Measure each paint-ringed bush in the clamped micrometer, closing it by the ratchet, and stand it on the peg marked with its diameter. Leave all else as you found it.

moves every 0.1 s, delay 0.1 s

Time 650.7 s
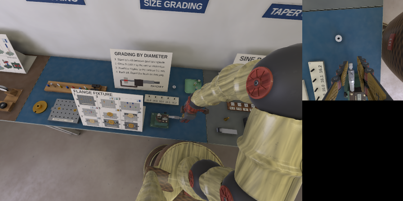C566 R549708310500600501489501401026e549541271

hold
hold
hold
R499489499
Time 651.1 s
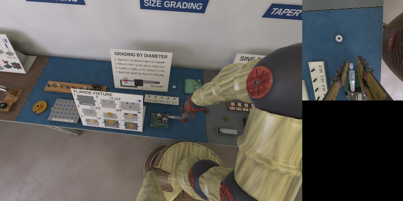C566 R549708310500600500489500401026e549541271

R495480501
R479479503
R461487504
R448494506
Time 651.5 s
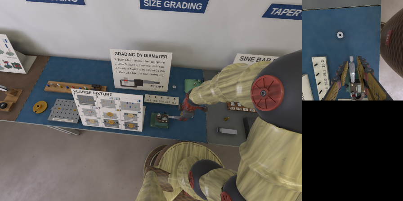C566 R543702312500600501489501401026e546538267

R443498507
R443500506
R447499505
R458499503499500502500
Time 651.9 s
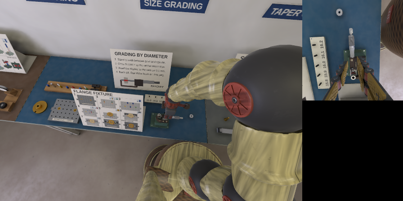C566 R521701314502600501489501401026e537539267

R471499501
R485499501
hold
R500499499
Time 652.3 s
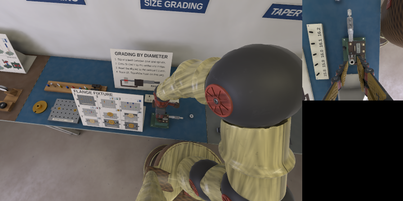C566 R511701315501600500489500401026e532540269

hold
hold
hold
R500505500
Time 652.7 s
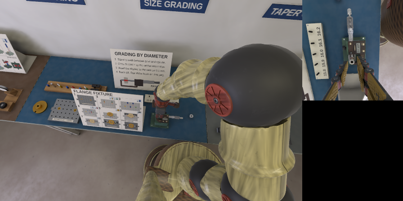C566 R511701315500600500489500401026e531540270

R500511500500500500474
R501512500
R501508499
R501503498
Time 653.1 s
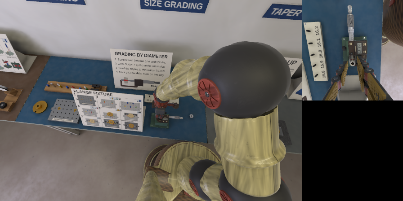C566 R511705316500600499489500401026e530542273

hold
hold
hold
hold
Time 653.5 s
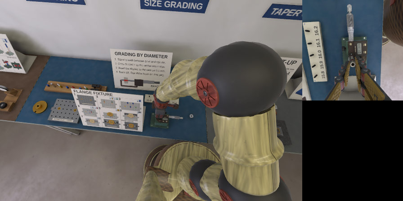C566 R510706316500600500489500401015e530543274

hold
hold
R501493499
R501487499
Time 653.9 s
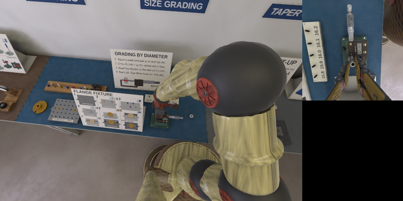C566 R510706316500600500489500401014e530543274

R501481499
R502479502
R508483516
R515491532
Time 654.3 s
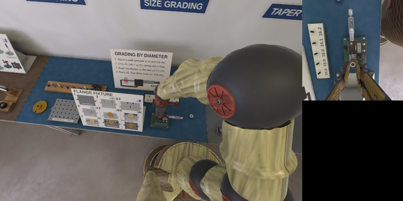C566 R511699317500600500489500401015e532539269

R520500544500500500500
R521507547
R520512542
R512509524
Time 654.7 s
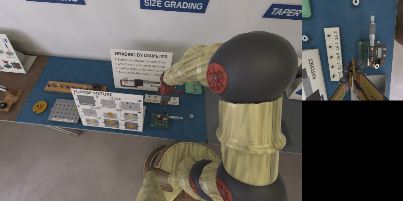C566 R518700335500600499489499401000e535542278

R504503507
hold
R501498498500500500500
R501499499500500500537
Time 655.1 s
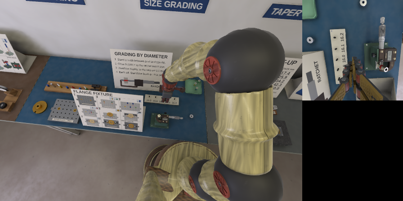C566 R520702339500600500489500401000e535545283

R499498495
R495495487500500500500
R491493474
R486493463
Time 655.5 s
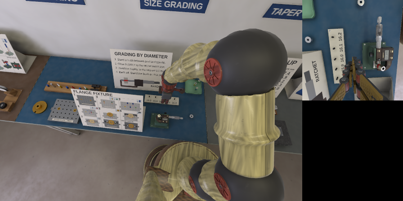C566 R519701335500600499489499401000e535544281

R484495458
R483499458
R487502466
R491502476
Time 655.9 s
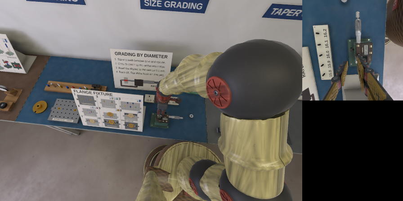C566 R512701320500600500489500401031e533541272

R495500487
hold
hold
hold
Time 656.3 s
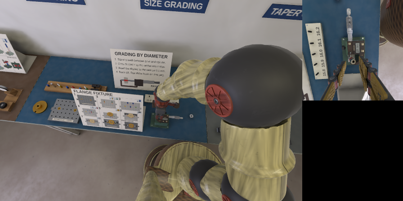C566 R511701315500600499489499401037e532540269

R501505500
R501511501500500500463
R501512501
R501508500
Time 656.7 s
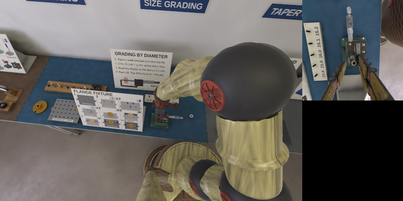C566 R511704316500600499489499401037e531541272

R501503498
R501500498
hold
hold
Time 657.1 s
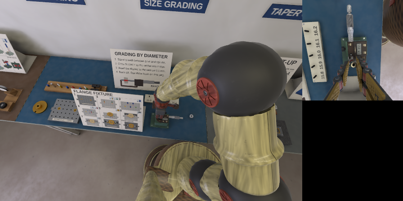C566 R511706315500600499489499401016e530543274

hold
hold
hold
R501493498
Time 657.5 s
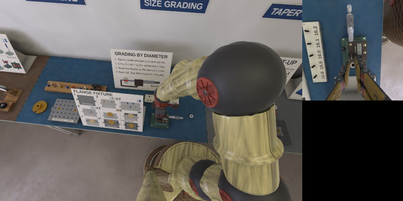C566 R511706316500600499489499401014e530543274

R501487498
R501480499
R502478503
R508483517
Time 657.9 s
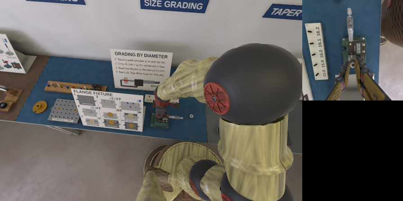C566 R511701316500600499489499401014e531541270

R515491533
R520500544
R521508547
R521515545
